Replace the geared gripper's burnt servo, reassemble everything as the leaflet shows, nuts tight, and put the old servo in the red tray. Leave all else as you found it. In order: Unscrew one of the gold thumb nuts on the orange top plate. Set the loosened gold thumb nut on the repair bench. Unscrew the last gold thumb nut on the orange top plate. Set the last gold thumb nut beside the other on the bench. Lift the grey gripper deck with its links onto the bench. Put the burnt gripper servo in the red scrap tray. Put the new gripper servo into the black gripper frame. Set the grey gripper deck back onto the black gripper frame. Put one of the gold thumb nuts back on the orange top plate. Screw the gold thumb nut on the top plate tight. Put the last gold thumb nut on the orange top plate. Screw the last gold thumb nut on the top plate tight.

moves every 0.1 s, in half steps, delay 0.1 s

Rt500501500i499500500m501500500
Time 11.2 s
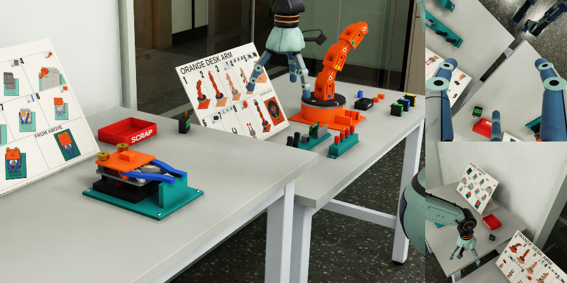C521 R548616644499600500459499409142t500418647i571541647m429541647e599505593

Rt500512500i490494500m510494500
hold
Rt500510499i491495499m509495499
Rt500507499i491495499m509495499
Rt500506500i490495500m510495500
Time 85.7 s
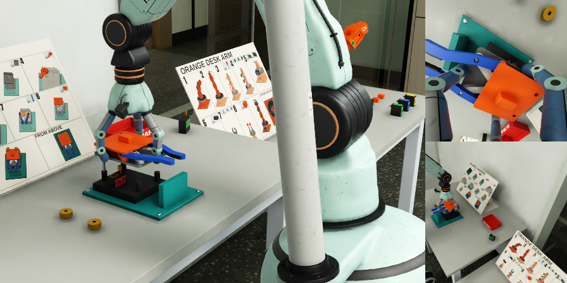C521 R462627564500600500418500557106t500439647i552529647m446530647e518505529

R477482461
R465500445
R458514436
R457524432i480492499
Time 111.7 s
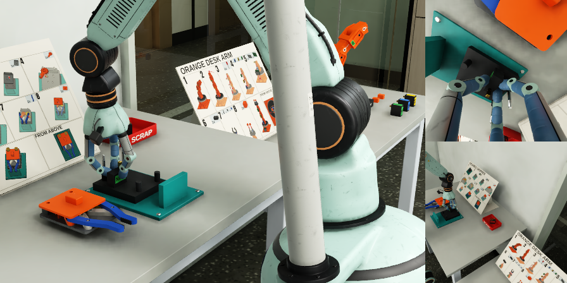C521 R452640562511599504416507554015t500479647i508509644m490509643e501515534

R500510502496500497500
R502508500
R500506500
R500504500
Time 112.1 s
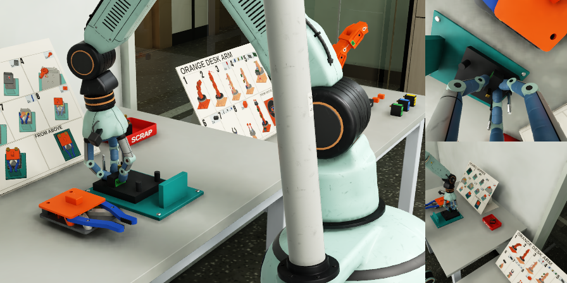C521 R452642562512599502417509554015t500479647i508509644m490509643e500517535

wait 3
Rt500522489i500485496
hold
hold
Rt500511495i498495498m501495498
Rt500499500i499500500m500499500
Rt500498500i502501500m498501500
Rt500496500i504502500m496502500
Rt500493499i512504501m491504501
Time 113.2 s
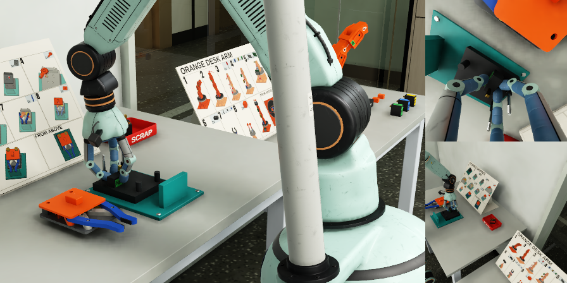C521 R452642562512599502417509554019t500476647i509511643m489510643e500517535

Ri516505503m487505503
Rt500498500i512503503m490503503
Ri507501502
hold
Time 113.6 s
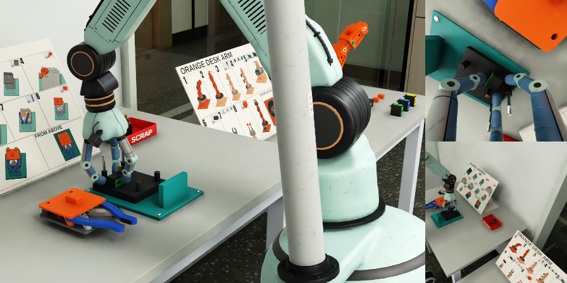C521 R452642562512599502417509554039t500471647i523514646m477514646e500517535

hold
hold
R500474500t500489500i511506500m489506501
R500448500t500477500i521512500m479512501
R502438498t500467500i529517500m470517500
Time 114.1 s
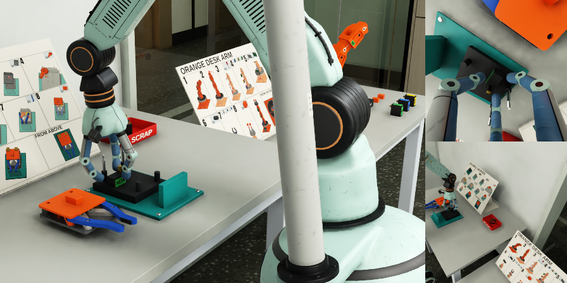C521 R452637562512599502416509554060t500461647i533519647m468519647e503514534

R500444498t500469499i528516499m472516499
R497454492i518510499
R494466481500502502500i509505499m491505499
R492478471499502504500t500498500
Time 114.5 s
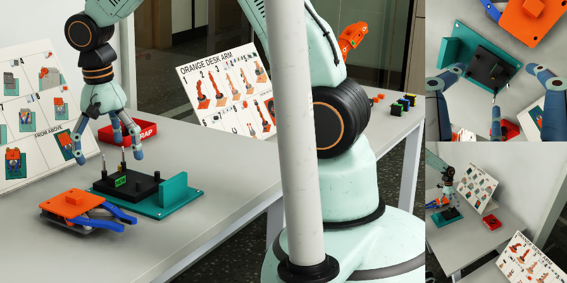C521 R451626560511599502417508555121t500431646i559534647m441534647e508510531

R491490464
R487496462500500502500
R485500462499500504500
R487502462
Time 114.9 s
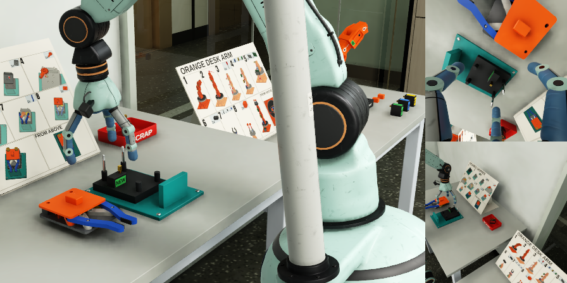C521 R449625552509600502417506555122t500431647i560535646m440535647e509509528

R487502462497502504500
R487504462497502504500
R487504460499500504500
R487504462499500504500
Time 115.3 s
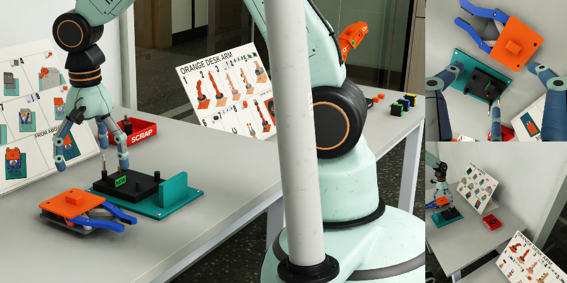C521 R446625543506600501417504556122t500431647i560535646m440535647e509509525

R487506462499500504500
R489510462499500504500
R489512462497502504500
R488516466497502504500
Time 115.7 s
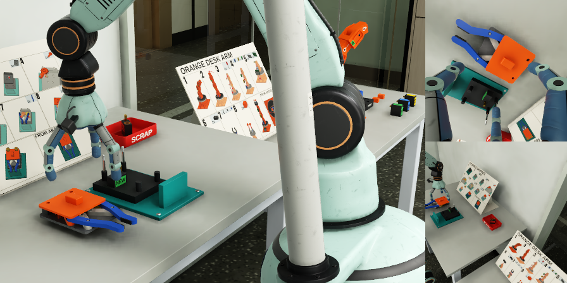C521 R443627535503600501417502556122t500431647i560535646m440535647e508509523

R490522468499500504500
R491530475499500504500
R492534483499500504500
R495532489
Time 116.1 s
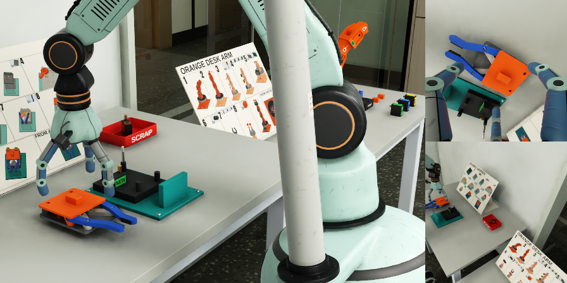C521 R441634529501600501417500556122t500431647i560535646m440535647e504511522

R499526496
R500514500
hold
hold
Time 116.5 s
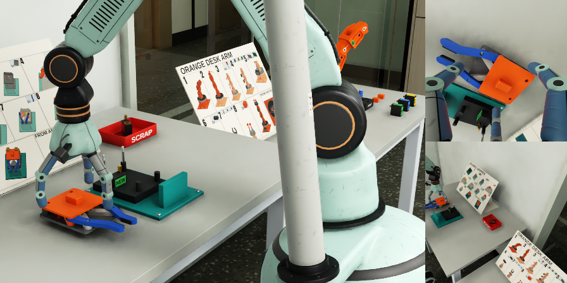C521 R441637529500600501417500556122t500431647i560535646m440535647e502512522

hold
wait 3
R500520500498502502500
R502538500
R500538502
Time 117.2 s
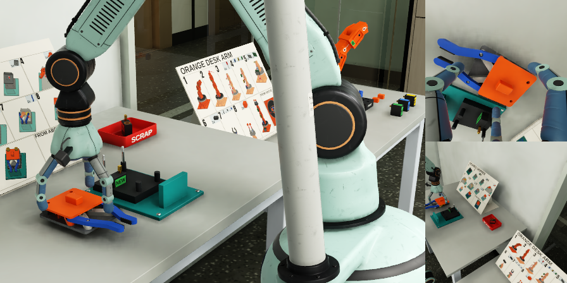C521 R441641529500600500418500557122t500431647i560535646m440535647e500514523

R500530500
R500524500
R500520500
hold
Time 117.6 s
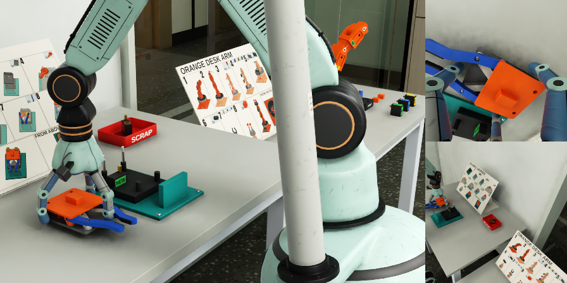C521 R441647529500600500418500557122t500431647i560535646m440535646e496516523

hold
R500500500
hold
Rt500508500i495497500m505497500
hold
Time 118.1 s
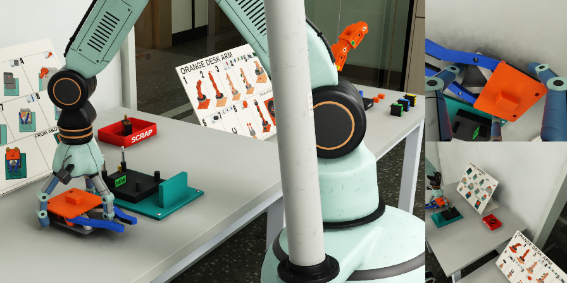C521 R441647529500600500418500557120t500432647i559534646m441534646e496516523

Rt500506500
Rt500497500i495497500m505497500
Ri495497500m505497500
Ri499499500m501499500
Rt500505501i493496501m507496501
Rt500512501i485492501m515492501
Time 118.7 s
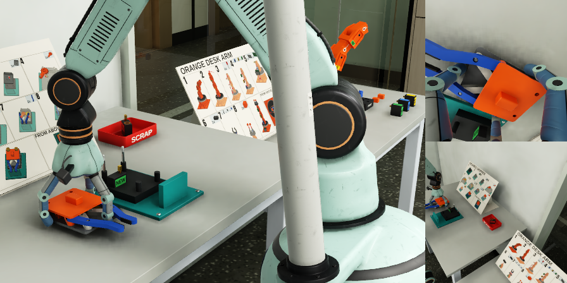C521 R441647529500600500418500557112t500434647i555531646m446531646e496516523

Rt500515501i480489500m520489500
hold
Rt500512500
Ri481491500
hold
Rm520491499
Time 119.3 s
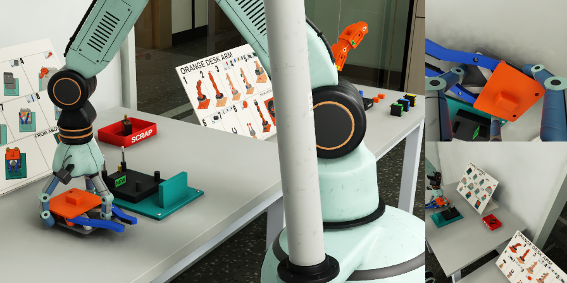C521 R441647529500600500418500557105t500438647i553529647m447529647e496516523

hold
R500498500
R500488500
R502476502i480492499m520492499
R507462509
R513452520
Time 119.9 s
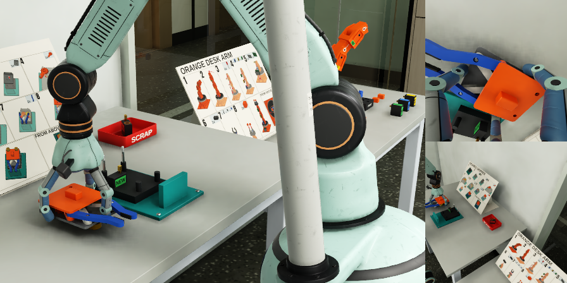C521 R442643530500600500418500557105t500439647i553529647m447529647e499514523

R524448535
R532450551
R538454560
R542458566
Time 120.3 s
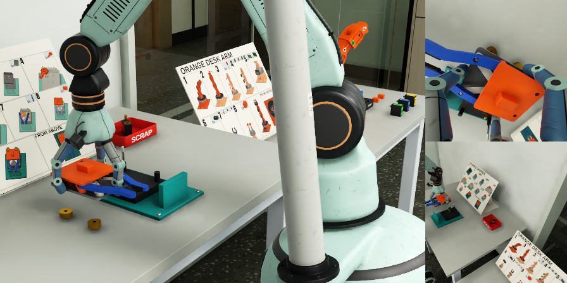C521 R448632540499600499418500557105t500439647i553529647m447529647e510508525

R543462568
R543466568
R543476568
R540486564i479493499
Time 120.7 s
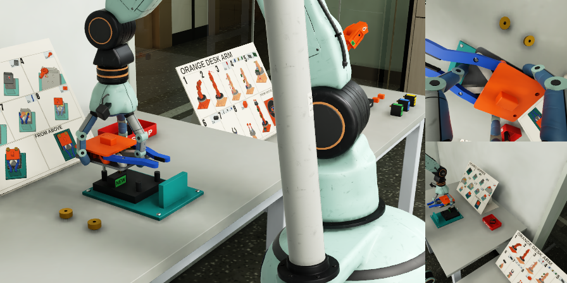C521 R458625555499600499418500557105t500439647i553529647m447529647e518505527

R532504551
R523518537
R511524520
R503522506
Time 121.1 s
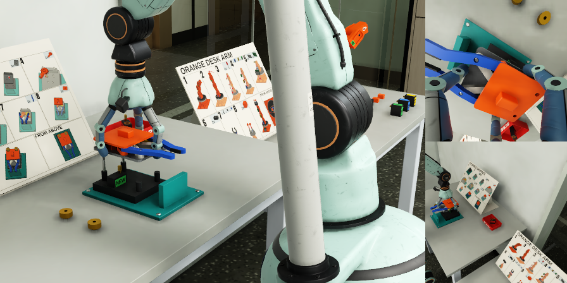C521 R463627564499600499418500557106t500439647i553530647m447529647e518505530

R500512500
hold
hold
Rm521493499
hold
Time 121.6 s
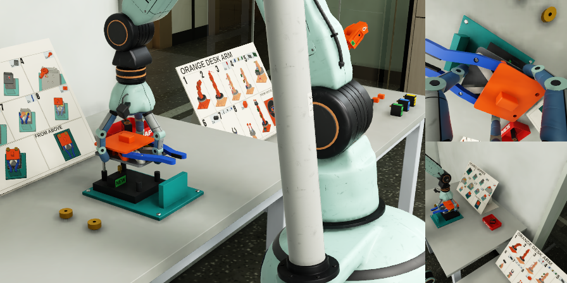C521 R463629564499600500418500557106t500439647i553530647m447530647e517506530

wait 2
R500504502
R498508502
R498508502
R500508500
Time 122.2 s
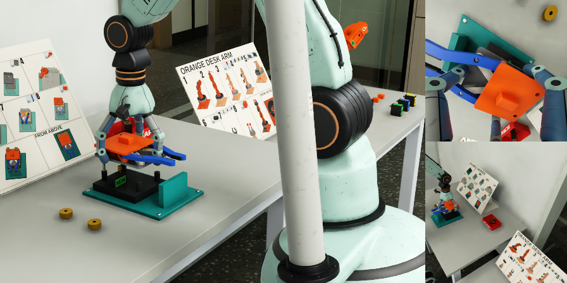C521 R462630564499600500418500557106t500439647i553530647m447530647e516507531

hold
hold
R500500500
hold
R500500500
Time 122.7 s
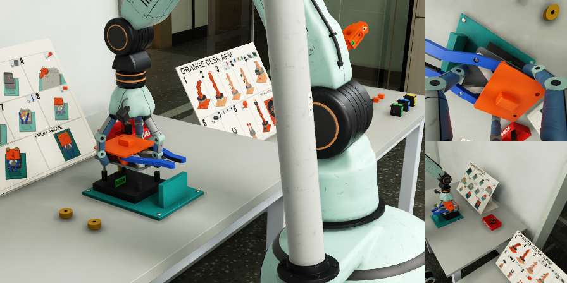C521 R463631564499600500418500557106t500439647i553530647m447530647e516507531

R500508500
R500518500
R500518500
R500514500t500510500i478493499
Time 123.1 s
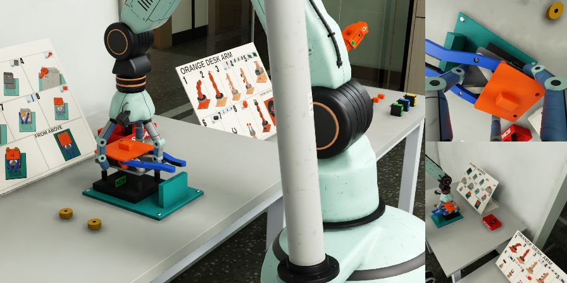C521 R463634564500600500418500557106t500439647i553530647m447530647e514508532

R500512500
R500510500
R500510500i479493499m521494499
R500512500
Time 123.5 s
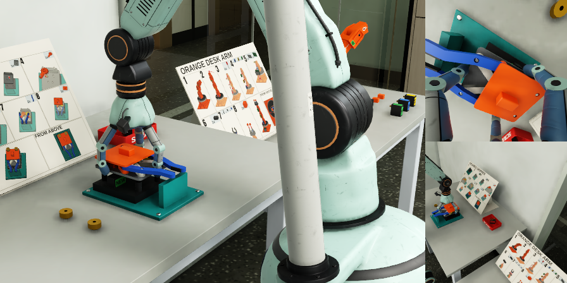C521 R463637564499600500418500557106t500439647i553531647m447530647e512509533

R500512500
R500512500
hold
hold
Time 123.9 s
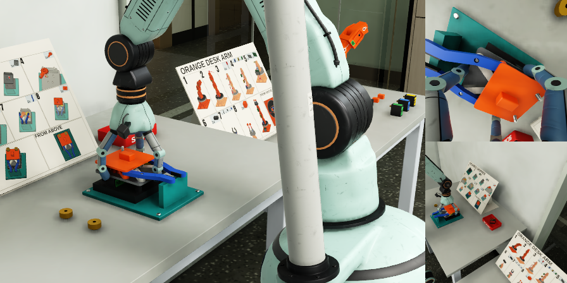C521 R463639564500600500418500557106t500439647i553531647m447530646e511510534

R500500500
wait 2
Rt500507500i484494500m516495500
Rt500502500i494498500m506498500
Rt500499500i501501500m499501500
Rt500497500i503502500m497502500
Rt500495500i504502500m496502500
Rt500486500i512507500m488507500
Rt500489500i510505500m490506500
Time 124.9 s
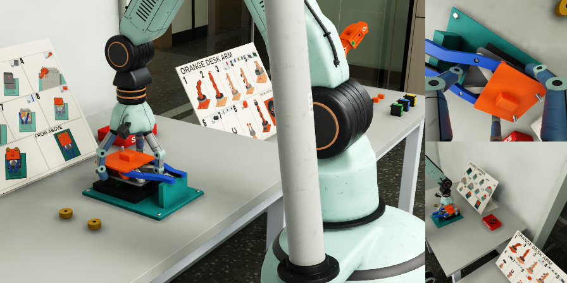C521 R463639564499600500418500557120t500432647i559534647m441534647e511510534

Ri506503500m494504500
hold
hold
hold
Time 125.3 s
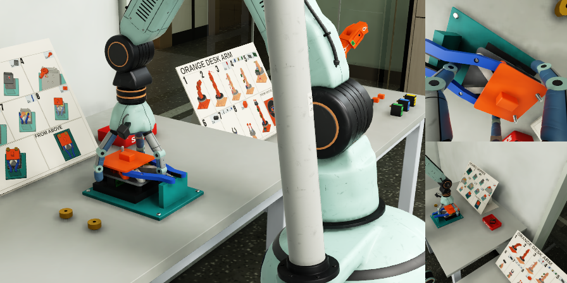C521 R463639564499600500418500557134t500425647i565537647m435538647e511510534

hold
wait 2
R500470500t500512500i490494500m510494500
R500440500500498500500
R500438498500490500500t500510500i490495500m510494500
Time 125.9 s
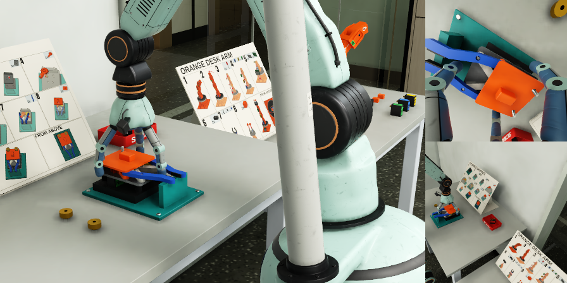C521 R463633564499600500417499556117t500434647i558533647m442534647e515507532

R498448498500480498500t500505500i490495500m510494500
R491462493500466498500t500504500i490494500m510494500
R484474486498456500500t500504500i490494500m510494500
R478482481498452500500t500506499i490494500m510494500
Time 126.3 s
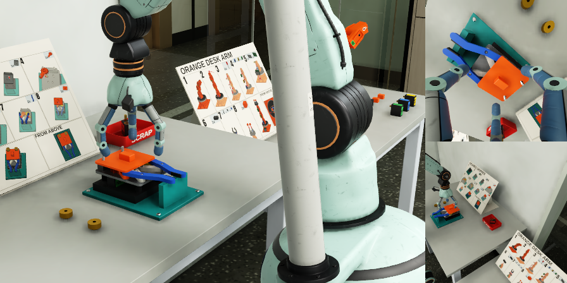C521 R461624562500600500406500535096t500440647i547527647m453527647e519505529

R477488479500452500500t500508500i490494500m510494500
R475496476500452498500t500509500i490494500m510494500
R475498476500452500500t500509500i490494500m510494500
R473502474500452500500t500508500i489494500m511494500
